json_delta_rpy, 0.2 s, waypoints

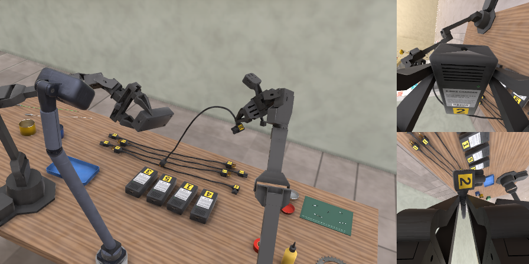R 465 -170 406, 7 67 -74, -98 20 9, 9. L 253 64 411, 2 -91 -41, -24 39 -89, 65. Camera -580 -531 1072, 75 36 -56, 50 -86 10

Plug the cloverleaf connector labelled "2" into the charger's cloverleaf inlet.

{"right": {"position": {"x": -19.6, "y": 31.0, "z": 32.9}, "rotation": {"roll": 9.1, "pitch": 2.9, "yaw": 0.1}, "grip": 0.00}, "left": {"position": {"x": -7.4, "y": -23.9, "z": 40.6}, "rotation": {"roll": -8.6, "pitch": 2.3, "yaw": -1.8}, "grip": 0.89}}
